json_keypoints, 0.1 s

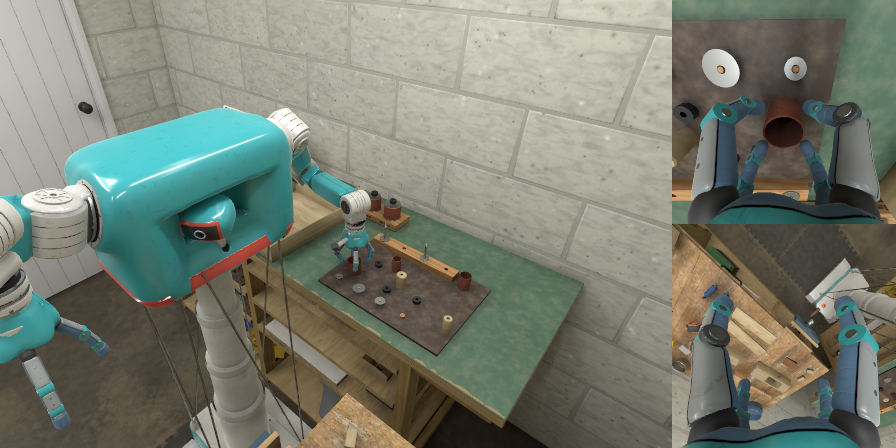R 298 -379 454, 1 -9 -100, 2 100 -9, 126, tips 0 -73 123, 72 0 123, 0 72 123, -72 0 123. L 150 419 56, 0 0 -100, -72 -70 0, 59, tips 0 36 123, 36 0 123, 0 -36 123, -36 0 123. Base. Camera 775 -360 901, -55 61 -58, 75 66 -1
{"right": {"points": [296.9, -368.4, 573.8, 296.4, -451.7, 460.7, 299.5, -306.2, 447.8], "thumb": [0.0, -72.6, 123.2], "index": [72.5, 0.0, 123.2], "middle": [0.0, 72.4, 123.3], "ring": [-72.4, 0.0, 123.2]}, "left": {"points": [149.5, 418.6, 176.2, 121.6, 391.1, 56.2, 177.9, 446.0, 56.3], "thumb": [0.0, 36.0, 122.8], "index": [35.8, 0.0, 122.7], "middle": [0.0, -36.0, 122.9], "ring": [-36.0, 0.0, 123.0]}, "base": [0.0, 0.0, 0.000]}

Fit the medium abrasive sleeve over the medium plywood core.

{"right": {"points": [297.1, -368.5, 573.7, 296.5, -451.8, 460.6, 299.7, -306.3, 447.7]}, "left": {"points": [150.0, 418.6, 174.0, 122.3, 391.2, 54.0, 178.6, 445.9, 54.1], "thumb": [0.0, 35.2, 122.7], "index": [35.5, 0.0, 122.6], "middle": [0.0, -36.1, 122.9], "ring": [-35.8, 0.0, 122.9]}, "base": [0.1, 0.0, 0.000]}
